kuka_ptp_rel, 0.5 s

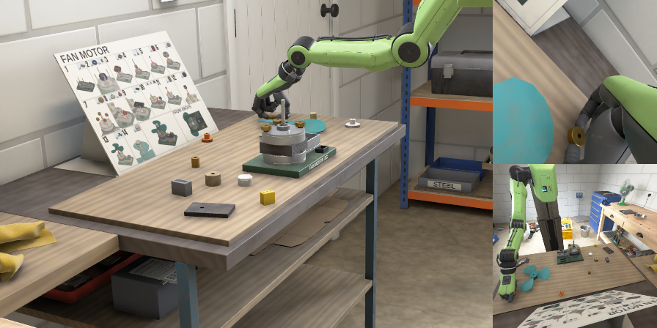R joints 26 16 64 -54 3, 616 -352 12, -4 -22 -98, 99 -17 0, 12, tips 17 27 106, 18 64 108, 7 43 74, -10 40 66. Torso joints 790. Base. Camera 62 1565 491, 30 -91 -29, -95 -30 -4

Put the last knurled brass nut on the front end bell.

GRIP(5.4)
SET_thumb({thumb_x 0.3, thumb_y 4.7, thumb_z -1.5})
SET_index({index_x 1.4, index_y -4.2, index_z -2.3})
SET_middle({middle_x 0.0, middle_y 0.0, middle_z -1.6})
SET_ring({ring_x 0.0, ring_y 0.0, ring_z -3.1})
